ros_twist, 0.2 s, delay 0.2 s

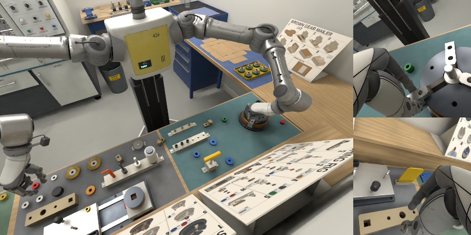R 474 -614 170, 0 1 -100, 71 -70 0, 10, tips 16 33 135, 17 71 136, 7 47 81, -11 43 71. L 596 326 80, -2 0 -100, 88 47 -1, 4, tips 16 -37 134, 18 -66 136, 7 -49 68, -11 -47 60. Camera 897 -240 732, -60 27 -75, 47 88 -6

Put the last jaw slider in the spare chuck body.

right_twist: {linear: {x: 0.000, y: 0.000, z: 0.000}, angular: {x: 0.00, y: 0.00, z: 0.00}}
right_gripper: {position: 0.011}
right_thumb: {thumb_x: 0.000, thumb_y: 0.000, thumb_z: 0.000}
right_index: {index_x: 0.000, index_y: 0.000, index_z: 0.000}
right_middle: {middle_x: 0.000, middle_y: 0.000, middle_z: 0.000}
right_ring: {ring_x: 0.000, ring_y: 0.000, ring_z: 0.000}
left_twist: {linear: {x: 0.000, y: 0.000, z: 0.000}, angular: {x: 0.00, y: 0.00, z: 0.00}}
left_gripper: {position: 0.010}
left_thumb: {thumb_x: -0.002, thumb_y: 0.019, thumb_z: 0.001}
left_index: {index_x: 0.000, index_y: -0.020, index_z: 0.001}
left_middle: {middle_x: 0.000, middle_y: 0.000, middle_z: 0.000}
left_ring: {ring_x: 0.000, ring_y: 0.000, ring_z: 0.000}
